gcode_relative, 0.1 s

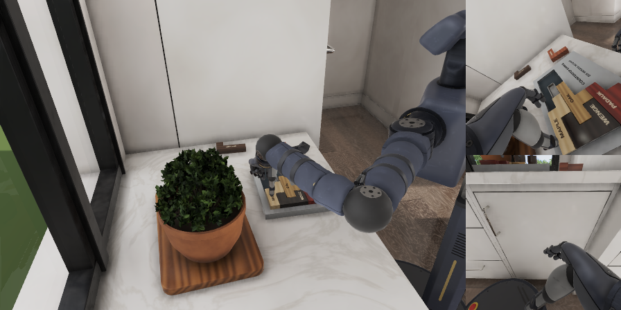R 235 -74 712, -33 49 -81, 83 56 -1, 96, tips 15 -12 123, 21 106 124, 4 106 125, -13 107 122, -28 104 102. L 407 399 966, -2 -1 -100, -76 65 1, 72, tips 15 -4 126, 24 -94 126, 6 -88 125, -10 -40 66, -21 -39 59. Base. Camera -142 1123 1649, 59 -61 -53, -74 -66 -6

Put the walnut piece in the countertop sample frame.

T2 G91 G1 X22.6 Y-11.5 Z2.5 A0.0 B0.0 C-0.3 S70.1
T2 M100 (index) 0.0 1.5 0.1
